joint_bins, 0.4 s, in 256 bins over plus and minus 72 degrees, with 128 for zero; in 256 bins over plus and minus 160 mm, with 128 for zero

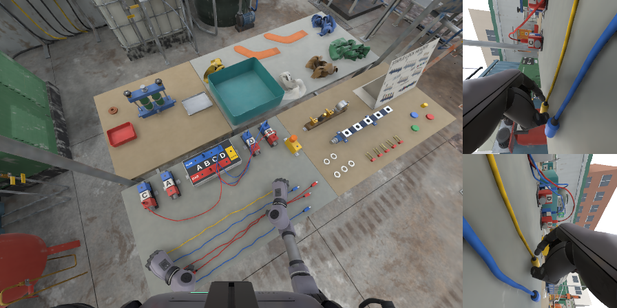R joints -22 4 75 -125 -22 86, 375 -292 16, 42 -65 -64, 91 35 23, 12, tips 14 27 124, 22 65 125, 5 44 74, -11 40 66, -27 38 59. L joints -51 -4 78 -103 -62 100, 9 367 17, -22 74 -64, -86 -45 -23, 12, tips 15 -27 124, 22 -65 126, 5 -43 74, -11 -40 66, -27 -38 59. Torso joints 606. Base. Head 0 69. Camera 216 0 893, 36 0 -93, 0 -100 0

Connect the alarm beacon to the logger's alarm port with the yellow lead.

128 128 127 127 128 130 35 129 128 129 128 128 128 128 128 128 128 128 128 128 128 128 129 128 127 128 128 129 33 129 128 129 128 129 128 128 128 128 128 128 128 128 128 128 128 128 128 128 128 128
